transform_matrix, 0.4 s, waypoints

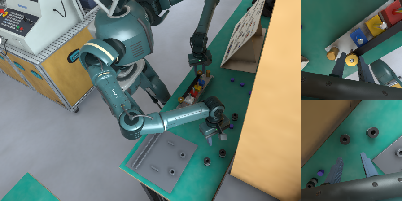R 541 -200 75, 9 -7 -99, -59 -81 0, 43. L 334 144 89, 0 0 -100, -80 -60 0, 29. Base. Camera 670 -676 961, -43 48 -76, 86 49 -17
right matrix: 0.801 -0.591 0.095 0.541 -0.587 -0.807 -0.067 -0.200 0.116 -0.002 -0.993 0.075; gripper: 0.043
left matrix: 0.596 -0.803 0.004 0.334 -0.803 -0.596 0.000 0.144 0.003 -0.003 -1.000 0.089; gripper: 0.029
base: 0.000 0.000 0.000

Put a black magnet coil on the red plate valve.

right matrix: 0.983 -0.114 0.143 0.581 -0.114 -0.993 -0.013 -0.217 0.143 -0.003 -0.990 0.060
left matrix: 0.495 -0.869 0.004 0.334 -0.869 -0.495 0.003 0.143 -0.001 -0.005 -1.000 0.089; gripper: 0.019
